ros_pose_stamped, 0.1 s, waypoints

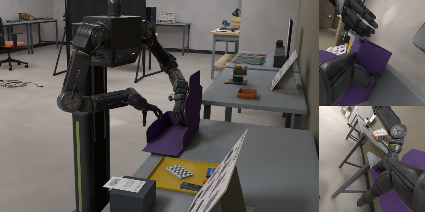R 250 30 862, 8 23 -97, 30 92 24, 81, tips 13 -10 104, 18 88 105, 4 88 105, -11 88 102, -22 85 87. L 364 132 839, 36 3 -93, -3 100 3, 3, tips 13 -27 104, 17 -43 105, 2 -41 103, -10 -39 101, -22 -40 91. Base. Camera 1200 -1564 1458, -48 84 -27, 87 50 2
right_pose: {position: {x: 0.2504, y: 0.0302, z: 0.8621}, orientation: {x: 0.154, y: 0.980, z: 0.120, w: 0.023}}
right_gripper: {position: 0.0806}
right_thumb: {thumb_x: 0.0129, thumb_y: -0.0098, thumb_z: 0.1035}
right_index: {index_x: 0.0176, index_y: 0.0883, index_z: 0.1045}
right_middle: {middle_x: 0.0035, middle_y: 0.0884, middle_z: 0.1051}
right_ring: {ring_x: -0.0105, ring_y: 0.0883, ring_z: 0.1017}
right_little: {little_x: -0.0217, little_y: 0.0852, little_z: 0.0871}
left_pose: {position: {x: 0.3641, y: 0.1315, z: 0.8385}, orientation: {x: -0.012, y: 0.982, z: 0.015, w: 0.185}}
left_gripper: {position: 0.0028}
left_thumb: {thumb_x: 0.0135, thumb_y: -0.0270, thumb_z: 0.1036}
left_index: {index_x: 0.0172, index_y: -0.0435, index_z: 0.1049}
left_middle: {middle_x: 0.0024, middle_y: -0.0413, middle_z: 0.1030}
left_ring: {ring_x: -0.0105, ring_y: -0.0391, ring_z: 0.1008}
left_little: {little_x: -0.0225, little_y: -0.0401, little_z: 0.0909}
base: {forward: 0.0000, left: 0.0000, turn_left: 0.000}

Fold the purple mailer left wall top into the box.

right_pose: {position: {x: 0.2521, y: 0.0306, z: 0.8620}, orientation: {x: 0.156, y: 0.980, z: 0.119, w: 0.021}}
right_gripper: {position: 0.0805}
right_thumb: {thumb_x: 0.0125, thumb_y: -0.0094, thumb_z: 0.1038}
right_index: {index_x: 0.0175, index_y: 0.0877, index_z: 0.1051}
right_middle: {middle_x: 0.0035, middle_y: 0.0879, middle_z: 0.1056}
right_ring: {ring_x: -0.0106, ring_y: 0.0893, ring_z: 0.1018}
right_little: {little_x: -0.0266, little_y: 0.0892, little_z: 0.0851}
left_pose: {position: {x: 0.3648, y: 0.1329, z: 0.8379}, orientation: {x: -0.010, y: 0.982, z: 0.014, w: 0.190}}
left_gripper: {position: 0.0000}
left_thumb: {thumb_x: 0.0212, thumb_y: -0.0620, thumb_z: 0.0846}
left_index: {index_x: 0.0160, index_y: -0.0229, index_z: 0.0931}
left_middle: {middle_x: 0.0045, middle_y: -0.0320, middle_z: 0.0975}
left_ring: {ring_x: -0.0097, ring_y: -0.0348, ring_z: 0.0982}
left_little: {little_x: -0.0225, little_y: -0.0399, little_z: 0.0908}
base: {forward: -0.0004, left: 0.0002, turn_left: 0.000}
